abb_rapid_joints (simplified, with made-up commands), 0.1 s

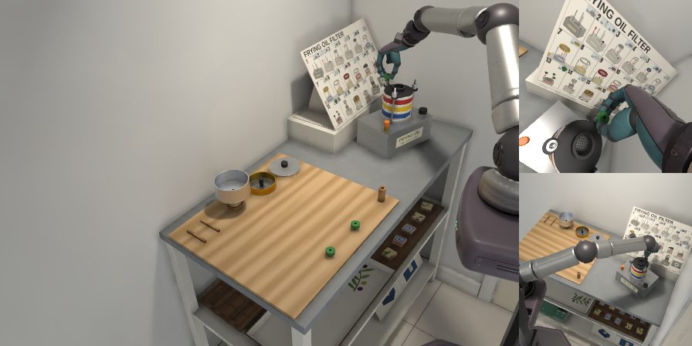R joints 73 64 25 42 2 47 -44, 450 -619 1113, -1 1 -100, 91 -41 -1, 19, tips 15 29 124, 23 62 125, 6 64 125, -9 40 59, -21 40 53. Torso joints 836. Base. Camera 198 854 1769, 39 -71 -59, -90 -42 -8
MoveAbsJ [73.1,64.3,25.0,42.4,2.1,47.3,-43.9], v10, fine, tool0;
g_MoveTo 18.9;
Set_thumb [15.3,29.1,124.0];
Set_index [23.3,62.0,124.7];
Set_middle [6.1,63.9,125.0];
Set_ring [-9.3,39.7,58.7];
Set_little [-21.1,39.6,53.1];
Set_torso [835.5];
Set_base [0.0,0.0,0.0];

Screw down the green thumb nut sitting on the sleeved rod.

MoveAbsJ [61.9,56.1,4.5,54.9,-0.3,32.2,-6.0], v1000, fine, tool0;
g_MoveTo 4.0;
Set_thumb [16.2,42.1,121.0];
Set_index [22.6,58.0,123.6];
Set_middle [5.9,56.6,122.4];
Set_ring [-10.4,40.7,57.4];
Set_little [-20.9,40.3,52.5];
Set_base [0.0,0.1,0.0];
